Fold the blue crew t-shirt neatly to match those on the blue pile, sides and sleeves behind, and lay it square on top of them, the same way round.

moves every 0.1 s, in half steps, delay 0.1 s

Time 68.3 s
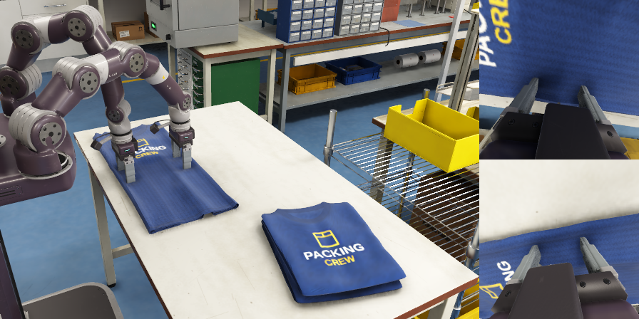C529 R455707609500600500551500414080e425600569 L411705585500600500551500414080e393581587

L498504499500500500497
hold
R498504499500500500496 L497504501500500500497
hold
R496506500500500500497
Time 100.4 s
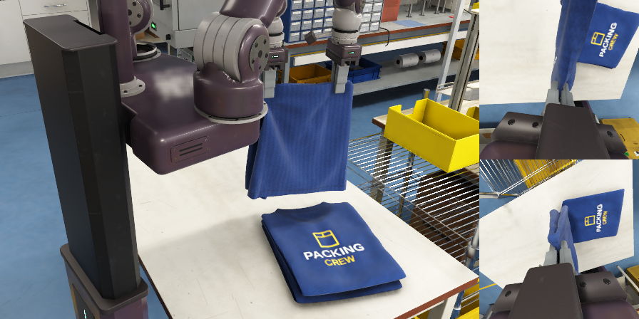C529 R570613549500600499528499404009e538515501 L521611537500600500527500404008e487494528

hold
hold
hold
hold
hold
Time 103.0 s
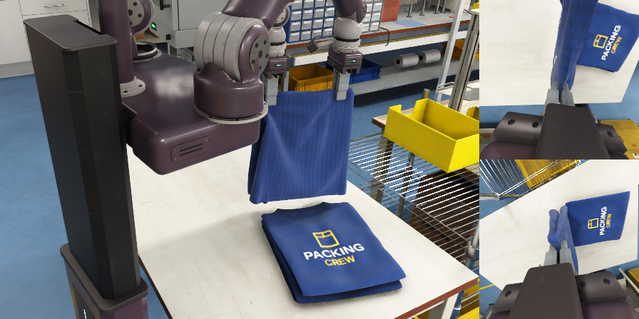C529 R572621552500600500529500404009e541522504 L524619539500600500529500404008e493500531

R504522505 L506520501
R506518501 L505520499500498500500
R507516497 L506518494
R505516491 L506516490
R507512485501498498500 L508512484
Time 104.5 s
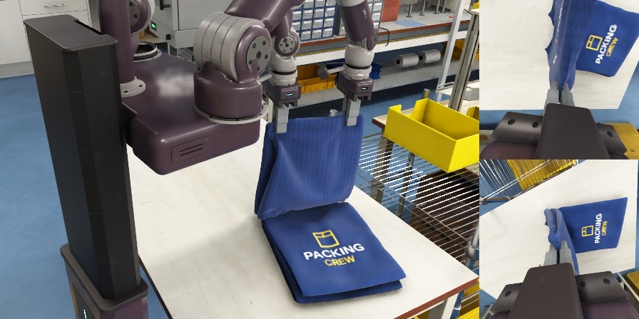C529 R578634539500600500530500405009e548526500 L531632525500600501530501405008e504511522

R508518472 L505520473
R505520473501500498500 L505520473
R504520474503500499500 L505520473
R506518475 L505520473503500499500
R504520474 L505520473
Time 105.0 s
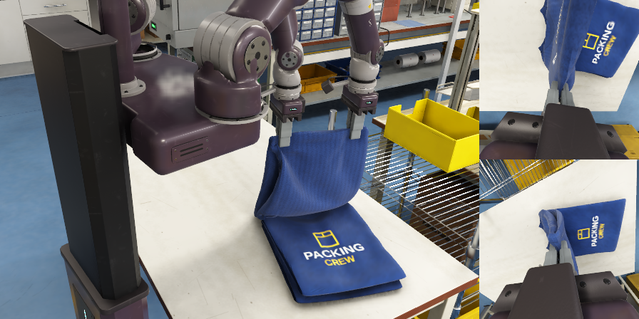C529 R581640531499600503530503405009e551528497 L533639517499600503530503405008e507517516

R505522473 L504520474
R507522474503500499500 L504522474500500500500
R506522475 L504522474
R506520475 L504522474
R506520475 L504522474502500501500
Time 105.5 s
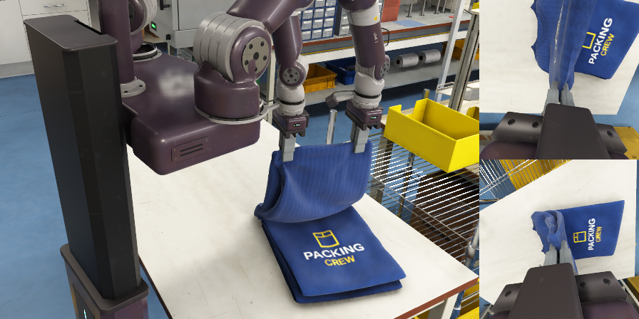C529 R583646525499600504530504405009e554531494 L535645511499600503530503405008e510523510

R506522475502500501500 L504522474
R504522474 L504522474
R506522475 L504522474501500498500
R506522475503500499500 L504520474
R504520477 L503520476502500501500
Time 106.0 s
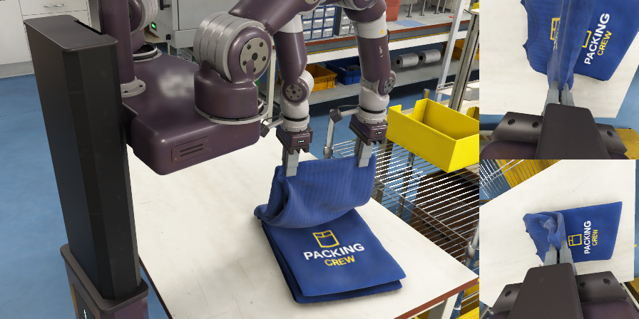C529 R585653518498600505531505405009e558535491 L537651504499600505530505405008e512530505

R504520477 L502520478
R503518479 L503520479
R502516480 L502518480
R503514483502502501500 L501514482
R501512487 L502512485501500498500
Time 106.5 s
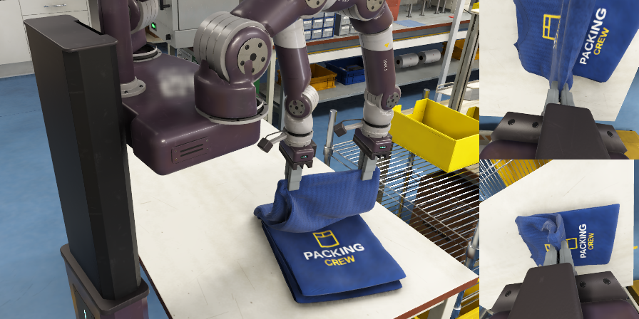C529 R587659512498600506530506405009e561539488 L538657498498600506530506405008e513536500

R500510488 L500510488
R501506491501500498500 L499506490
R500504493 L497506493500500500500
R499502495 L498504496
L498500496
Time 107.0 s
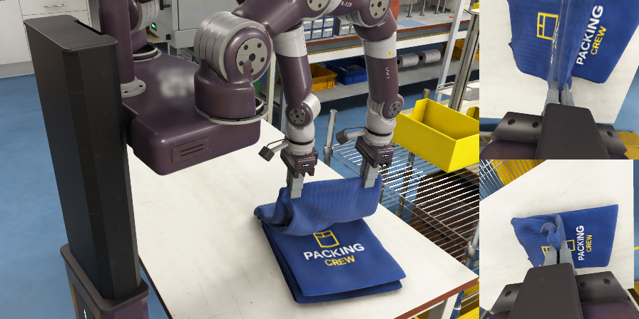C529 R587661509498600507530507405009e562541486 L539660495498600506530507405008e513539498

R498500499
L497498501
hold
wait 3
R496496502
L496498502
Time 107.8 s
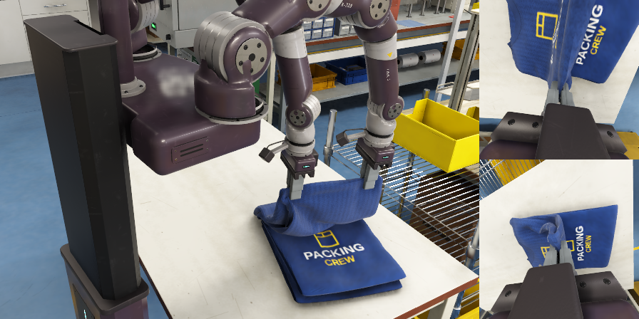C529 R588662509498600507530507405009e562541486 L539660495498600506530507405008e513539498

hold
R497498501
hold
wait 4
R497496501e501502498 Le497502501
Re498504496 L497496501e496502500
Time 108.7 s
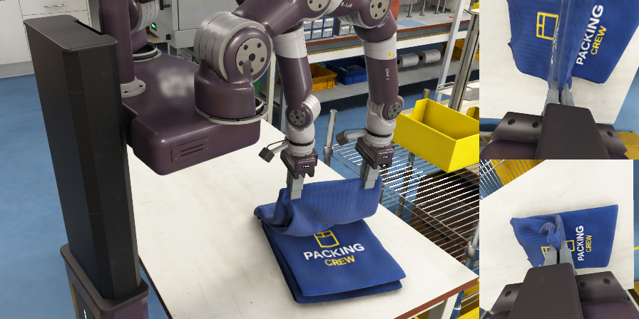C529 R587662509498600507530507405009e562541486 L539660495498600506530506405008e513539498

Re498504496 Le495502501
Re498504496 Le497502501
Re499504497 Le497504501
Re499502497 Le497504501
hold
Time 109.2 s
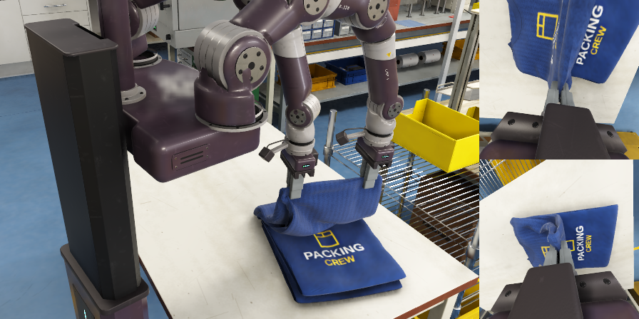C529 R587661509498600507530507405009e561542486 L539659495498600506530506405008e512539499

Re501502498 L496498500e500502500
Re501502498 Le500502500
hold
Re501502498 Le500502500
hold
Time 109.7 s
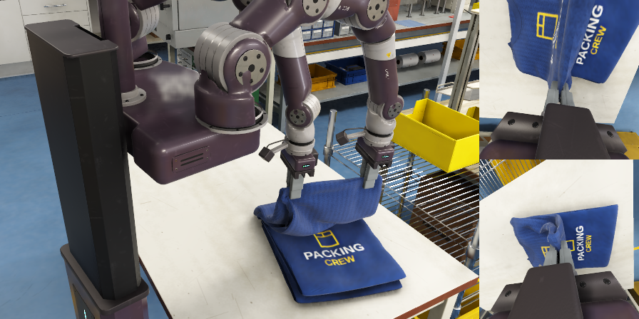C529 R587661509498600507530507405009e561542486 L539660495498600506530507405008e512539499

hold
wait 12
R496498502 L496498502
R494498506 L495498504 B500499498
R492498514500498500500 L492498509500498500500 B500498495
R490498520500496500500 L492498514500496500500 B500497492
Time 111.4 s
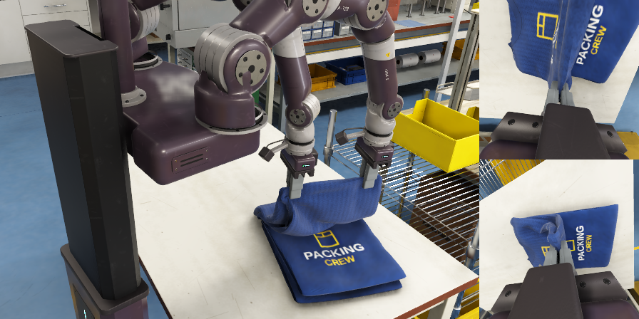C529 R587661509498600506530507405009e561542486 L539659496498600506530506405008e512539499

R489498526500496500500 L491498518500494500500 B499496489
R485496533500494500500 L488498523500494500500 B499496486
R482496538501492498500 L483498527500494500500 B499495484
R480498541503492499500 L481498531500492500500 B499494482
R478498548502492501500 L484498535500492500500 B499493480
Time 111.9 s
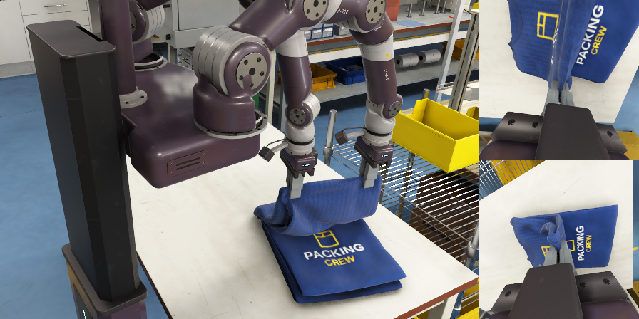C529 R587661509499600506531507405009e559543483 L539659496498600506531506405008e515538498

R479498550500492500500 L483500536502492501500 B499493479
R478498552500492500500 L480500537502492501500 B499492478
R477498554502492501500 L482498538501490498500 B499492477
R477496554502490501500 L480498537501490498500 B499492477
R475498553501490498500 L480498537500492500500 B498493478
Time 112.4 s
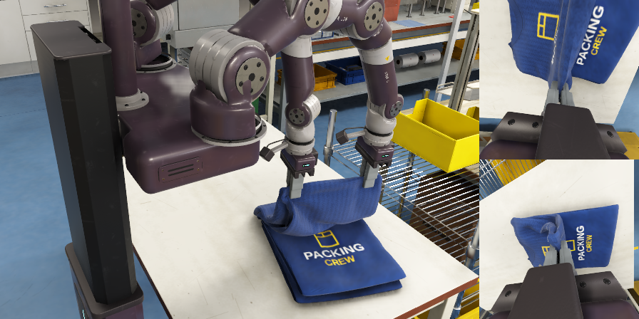C529 R587661510498600506531507405009e558546480 L539660496499600506531506405008e519536497

R476496551501492498500 L482498538502492501500 B498493479
R477498549500492500500 L481498535502490501500 B499493479
R479498546502492501500 L483498532500492500500 B499493480
R484498542502494501500 L487498529500494500500 B499494482
R484498535500494500500 L487498525500494500500 B499495485
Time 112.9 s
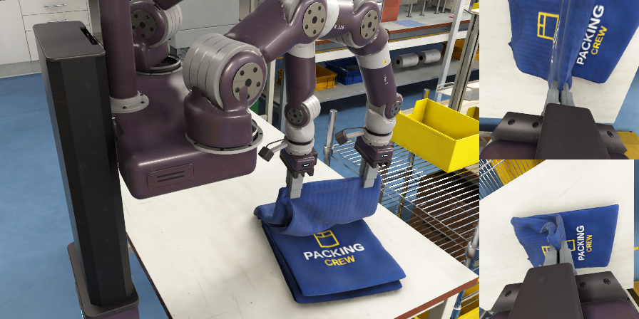C529 R587661509498600506530507405009e555549476 L539659496498600506530506405008e523535495

R487498529501494498500 L488498521500494500500 B500496487
R487498525 L490498517502496501500 B500496490
R491496518500498500500 L492498514 B500497493
R494498510500498500500 L496498507500498500500 B500498495
hold
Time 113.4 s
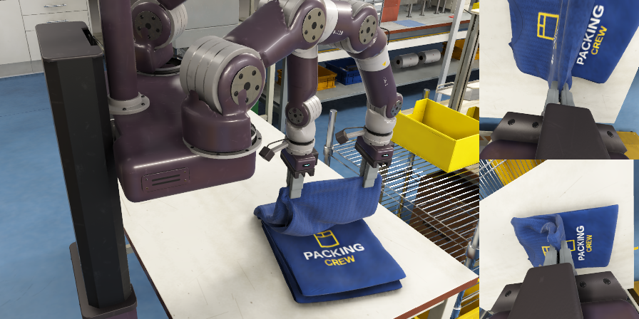C529 R587661509498600506530507405009e555550475 L539659496498600506530506405008e524535495

hold
hold
hold
hold
hold
hold
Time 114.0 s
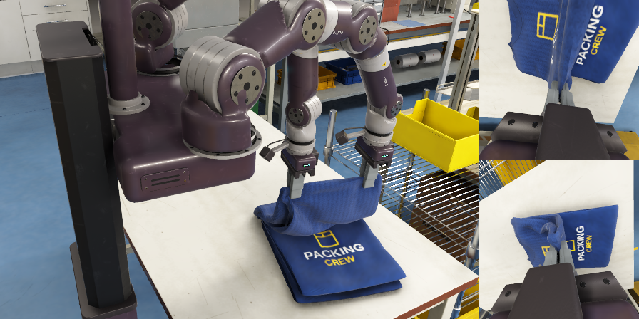C529 R587661509499600506530507405009e555550474 L539659496498600506530506405008e525535495

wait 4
R497498498 L498500499
R498498496502498501500 L498502496
R501502491 L499502490502498501500
R501504487 L501504487
R501506482 L503506483
R503508479502502501500 L502508480503502499500
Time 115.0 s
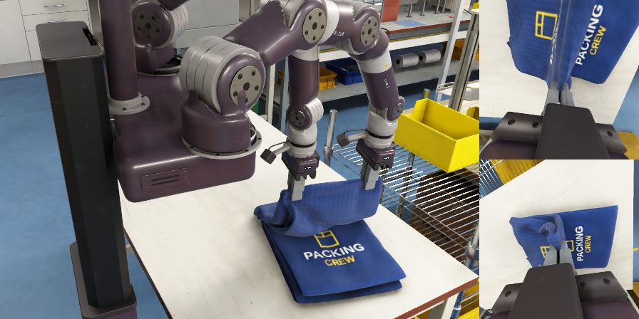C529 R588662507498600507531507405009e556551473 L540661494497600507531507405008e525536493

R507510476 L503512479
R506512475 L504514474
R506516475503500499500 L504516474502500501500
R506520475 L504518477
R506520475502500501500 L503520479502500501500
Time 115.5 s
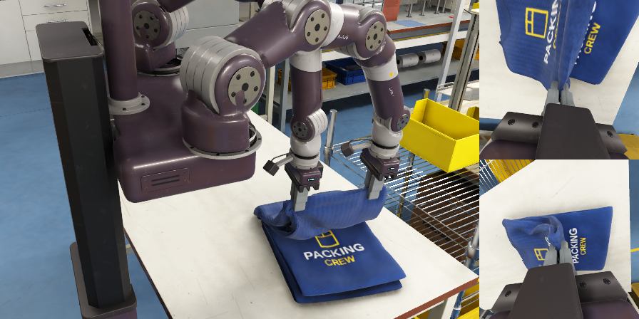C529 R590666501497600509530509405009e558553469 L542665487497600509530509405008e525542487

R507518476 L504520477
R506518478503500499500 L504520477503502499500
R504520477503502499500 L502520478
R504518477503502499500 L502520478502500501500
R503518479503500499500 L503520479
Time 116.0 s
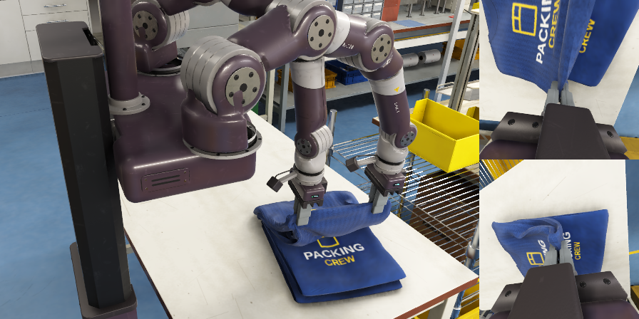C529 R592673494497599511530511405009e561557465 L544671481496599511530512405008e525549482

R505520480502500501500 L505518480e512520479
R505520480502500501500 L503518479503500499500e513520478
R505520480503500499500 L503520479
R504520477503500499500 L502520480502500501500
R505518480503502499500 L503520479
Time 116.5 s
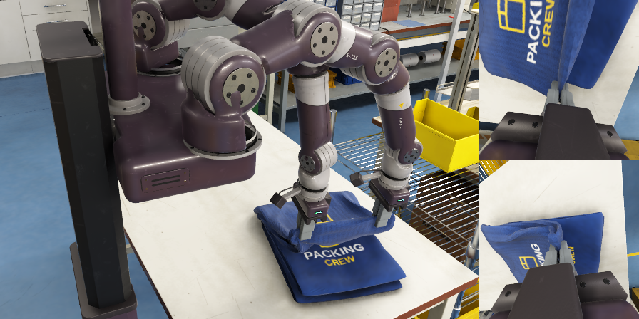C529 R593679488496599512530513405009e563562461 L546677475496599513530513405008e527555477

R505518480503502499500 L503520479502502501500
R503520479502500501500 L502520480
R505520480502500501500 L502520480503500499500
R505518480503500499500 L503518479
R505516480 L502518480
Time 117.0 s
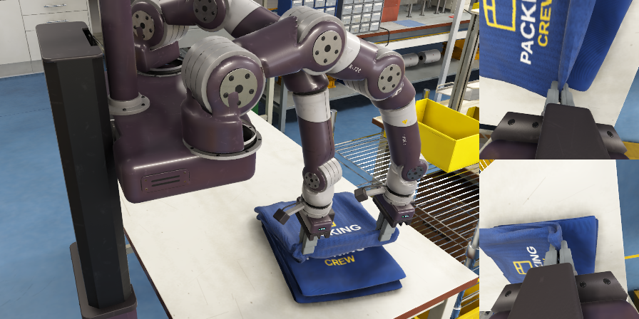C529 R595685482495599514529515406009e565568457 L547683470495599515529516406008e526563473

R505518480 L504518481500500500500
R504518481502500501500 L502518480
R504516481 L502518480
R504516481503502499500 L502516480502500501500
R504514481 L502514480
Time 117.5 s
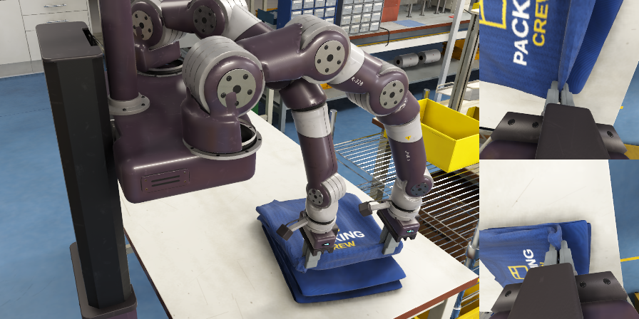C529 R597690476495599516529517406009e566573452 L549688464495599516529517406008e525570470

R504514481 L503514483
R503512483 L502512485
R502510485 L502510485
R503508488 L501510487
R502508489 L502508489
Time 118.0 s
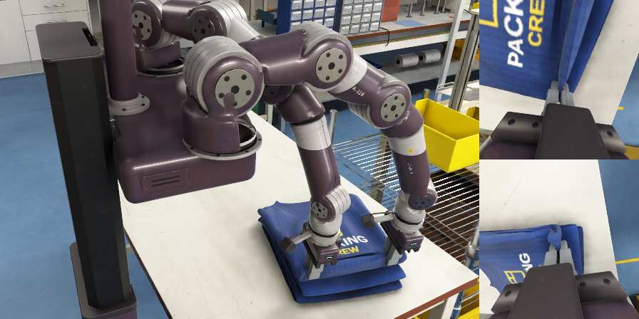C529 R598694472495598517528518406009e567577449 L550692459494598517529517406008e523576468

R501506491 L501506491
R501504491 L501504491
L499504495
R499502497
L497502501
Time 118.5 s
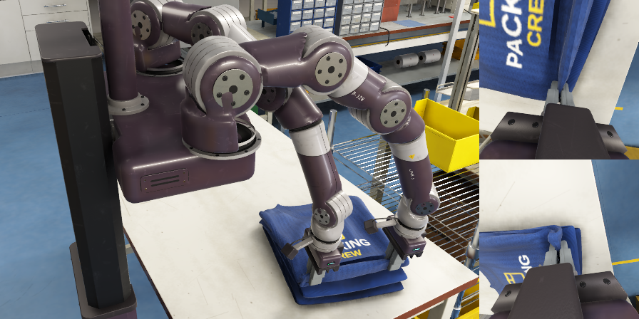C529 R599695470495598517528518406009e567578448 L551693457495598517529517406008e522578468

hold
hold
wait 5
R496500500 L499498502501500498500
R496498500497498501500 L499496502
R497494498 L497494501
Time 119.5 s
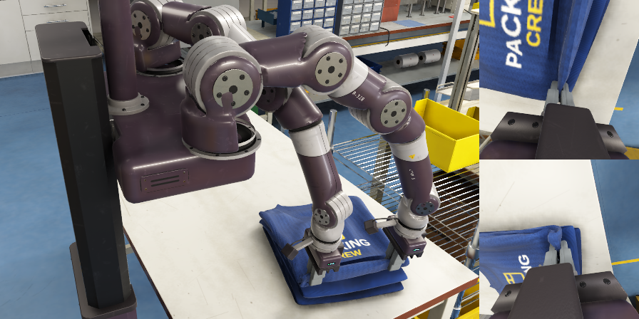C529 R599694470495599516529517406009e567578448 L551693457495598517529518406008e522578467

R498494499498500499529 L497494501498500499530
R497496501500500500500 L497494501
hold
hold
R497496501
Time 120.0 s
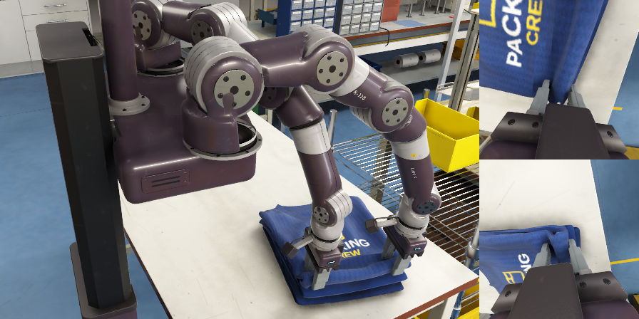C529 R599694470495598516529517406038e568577448 L551692457495599516529517406038e523576467

R497496501498500499500 L497498501
R498496499 L498496499
R499492495498500499500 L500492496498500499500
R499488490 L501490491
R500486488496500500500 L502488489496500500500
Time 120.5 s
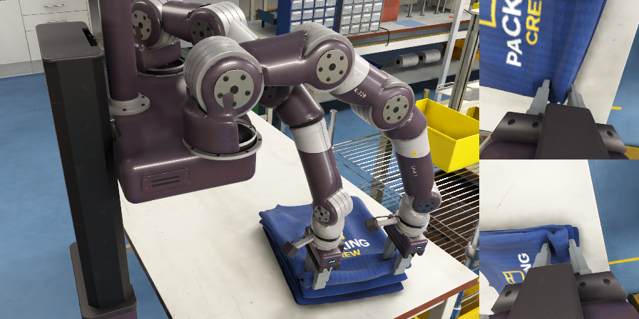C529 R599692468495599515529516406038e568575448 L551691456496599515529516406038e523575467

R503484488494500499500 L503484488494500499500
R501480487494500499500 L503480488495500497500
R501476487492500498500 L501476487495500497500
R501474487492500498500 L501474487492500498500
R502472489492500498500 L500472488492500498500
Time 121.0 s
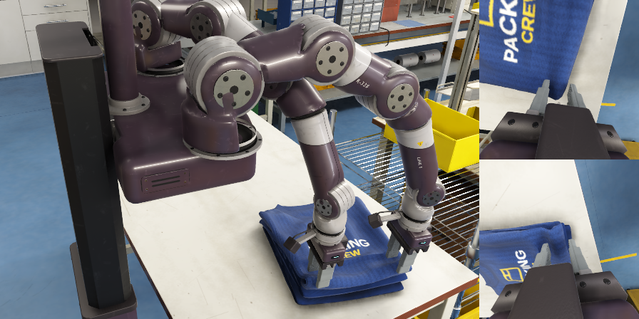C529 R600687465497599510530510405038e569569448 L552686452498599510529510405038e523569466

R500468493492500498500 L500468493492500498500
R498466496490500497500 L499466497492500498500
R496464502492500498500 L498464503492500498500
R493462508494500499500 L495464509494500499500
R492462514494500499500 L492462514496500500500
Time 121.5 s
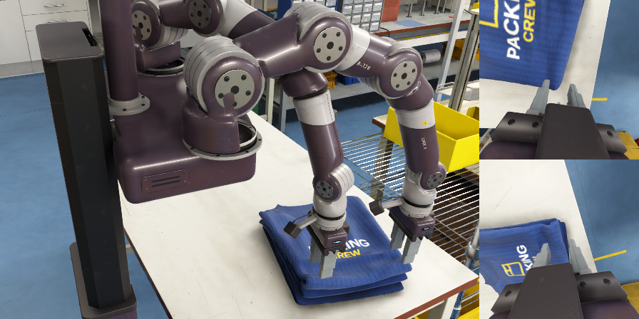C529 R601678465499600503530503405038e568560450 L553677452500600503529503404038e524558468

R490462517 L490462517496500500500
R488460521496500500500 L490460520
R488460523497500501540 L488460523500500500540
R487460525498500499540 L487460525500500500540
R486460524498500499540 L486462527500500500540
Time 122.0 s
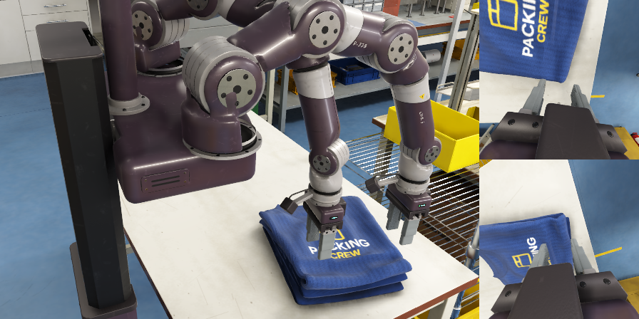C529 R598667471500600500530500405086e565550455 L550665458501600500529500404078e524546472

R485460526500500500518 L486460527500500500515
R485460528 L486460527
R485460528 L485460528
R485460528 L487460529
R485460528 L487460529
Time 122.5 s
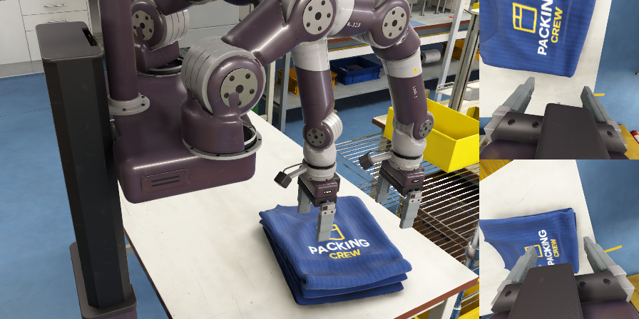C529 R595658478500600500530500405094e561541459 L547655465501600500529500404094e522534477

R486460531 L485462528
R486462527499500502500 L486464527
R488466523 L488468523
R489474519 L490474520
R491480515 L493480515
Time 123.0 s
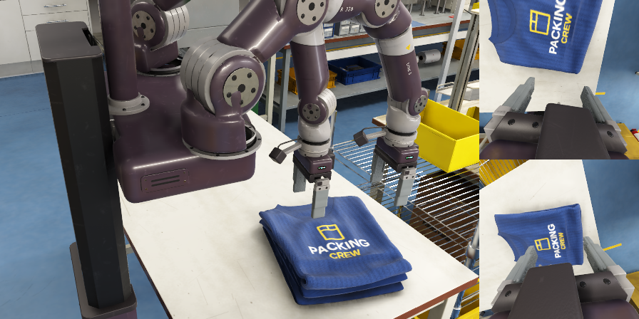C529 R592648485500600499530499405094e558534462 L544646472501600500529500404094e520525482

R494486510 L494486510
R497490505 L494490506
R496494502
hold
hold
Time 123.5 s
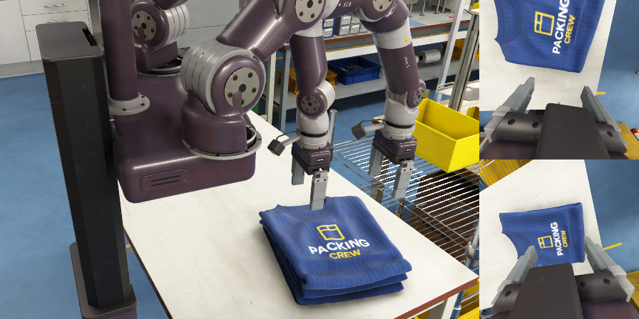C529 R592647486500600499530499405094e557533462 L544645473500600500529500404094e519523483

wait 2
R499502497501500498460 L499504497500500500460
R501508494501500498460 L500510496500498500460
R503518488500500500460 L503520488500498500460
R506528483500500500460 L506528483500500500460
R509536477500500500460 L508536479498502499460
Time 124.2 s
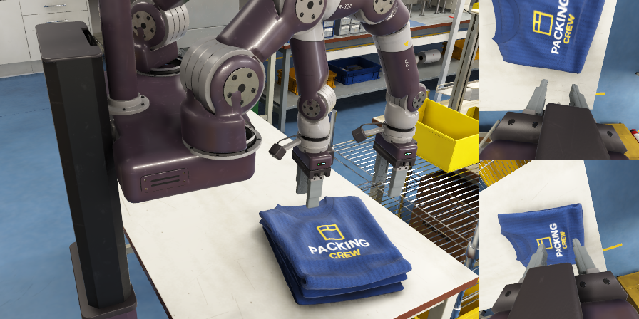C529 R593650484500600500530500405039e558536461 L544648471500600500530500405032e521527481

R510540476500500500477 L508540475498502499483
R511542474 L508542475
R510542476 L510542476
R508542475 L510542476
R510540476501502498500 L507540476
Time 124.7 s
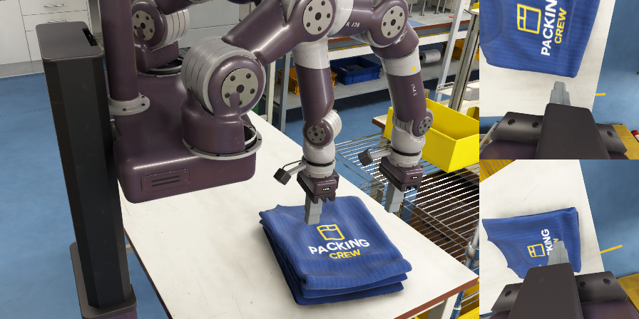C529 R596661477500600500530500405000e563546458 L548660464500600500529500404000e524540475

R509540477 L506540478
R508540479 L508542479
R507540481 L506542483
R505540484 L505540484
R504540489 L503538488
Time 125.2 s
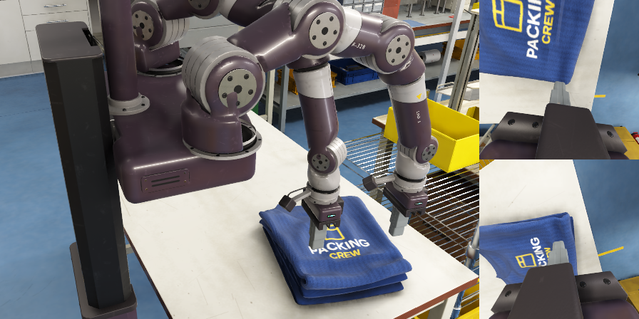C529 R599673471500600500529500404000e566556455 L550672458500600500529500404000e525552472

R502538492 L500538493
R500534496 L499536497
R498528499 L498530499
R497520501 L498520499
R497510501 L497510501
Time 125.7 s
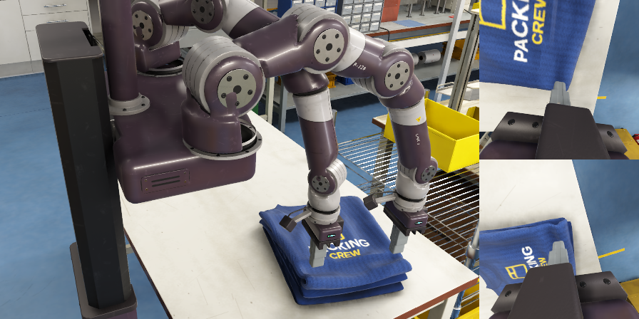C529 R599683469500600500529500404000e567565454 L551681457500600500529500404000e525562471

R497504501
L497500501
hold
hold
hold
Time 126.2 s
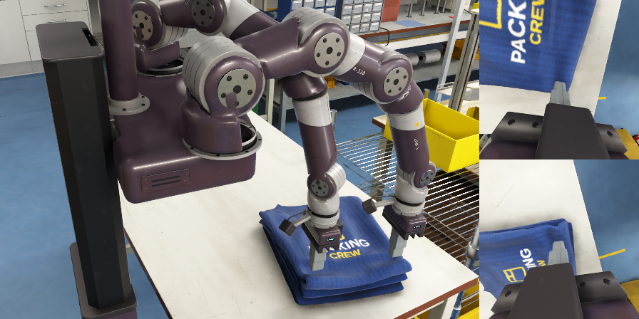C529 R599684469500600500529500404000e567566454 L551683456500600500529500404000e525562471

R498500499 L497502501
R499504497498500499500 L498506499
R499506497 L499508497
R498508499 L499508497
R498508496 L497508498
R498508496 L497508498
